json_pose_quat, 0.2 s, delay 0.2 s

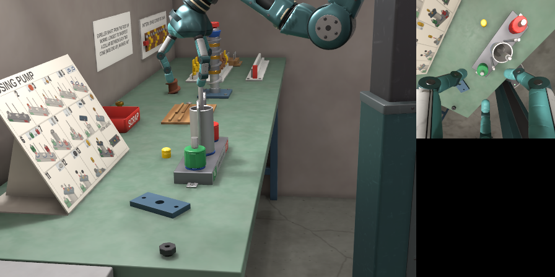R 254 393 235, 0 2 -100, -16 -99 -2, 79, tips 0 -48 152, 41 24 152, -41 24 152. Base. Camera -1020 489 477, 95 -10 -29, -11 -99 -3
{"arm": {"position": [0.254, 0.393, 0.235], "rotation": [0.010, -0.997, 0.079, -0.001], "gripper": 0.079, "thumb": [0.000, -0.048, 0.152], "index": [0.041, 0.024, 0.152], "middle": [-0.041, 0.024, 0.152]}, "base": [0.000, 0.000, 0.000]}

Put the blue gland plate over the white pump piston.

{"arm": {"position": [0.168, 0.421, 0.190], "rotation": [0.012, -1.000, -0.007, 0.001], "index": [0.042, 0.024, 0.152], "middle": [-0.042, 0.024, 0.152]}}
